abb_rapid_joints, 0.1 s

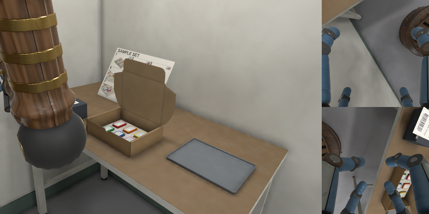R joints 64 9 -122 117 -11 -101 102, 431 79 942, 36 0 -93, 66 -71 25, 70, tips 0 -45 179, 45 0 179, 0 45 179, -45 0 179. L joints -51 17 89 116 -19 -115 44, 476 440 967, 0 0 -100, 0 -100 0, 195, tips 0 110 179, 110 0 179, 0 -110 179, -110 0 179. Torso joints 560. Base. Camera -150 -555 1319, 87 30 -38, 36 -93 9
T_ROB_R: MoveAbsJ [64.0,9.0,-122.2,116.6,-10.7,-100.7,101.5], vmax, fine, tool0;
T_ROB_R: g_MoveTo 69.8;
T_ROB_R: Set_thumb [0.0,-44.9,178.9];
T_ROB_R: Set_index [44.6,0.2,178.9];
T_ROB_R: Set_middle [-0.1,44.5,178.8];
T_ROB_R: Set_ring [-44.7,0.3,178.7];
T_ROB_L: MoveAbsJ [-50.8,17.0,89.1,116.1,-18.9,-115.2,43.5], vmax, fine, tool0;
T_ROB_L: g_MoveTo 195.4;
T_ROB_L: Set_thumb [0.0,109.8,178.8];
T_ROB_L: Set_index [109.7,0.0,178.8];
T_ROB_L: Set_middle [0.0,-109.8,178.8];
T_ROB_L: Set_ring [-109.8,0.0,178.8];
Set_torso [560.4];
Set_base [0.0,0.0,0.0];

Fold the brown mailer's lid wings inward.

T_ROB_R: MoveAbsJ [64.3,10.4,-122.1,117.8,-8.9,-101.3,100.7], vmax, fine, tool0;
T_ROB_R: g_MoveTo 58.2;
T_ROB_R: Set_thumb [0.0,-38.8,176.9];
T_ROB_R: Set_index [35.6,0.2,175.9];
T_ROB_R: Set_middle [-0.1,35.5,175.8];
T_ROB_R: Set_ring [-35.7,0.3,175.7];
T_ROB_L: MoveAbsJ [-52.2,16.7,90.0,116.5,-17.0,-115.1,42.2], vmax, fine, tool0;
T_ROB_L: g_MoveTo 184.6;
T_ROB_L: Set_thumb [0.0,99.8,178.8];
T_ROB_L: Set_index [99.7,0.0,178.8];
T_ROB_L: Set_middle [0.0,-99.8,178.8];
T_ROB_L: Set_ring [-99.8,0.0,178.8];
Set_base [0.2,0.0,0.0];
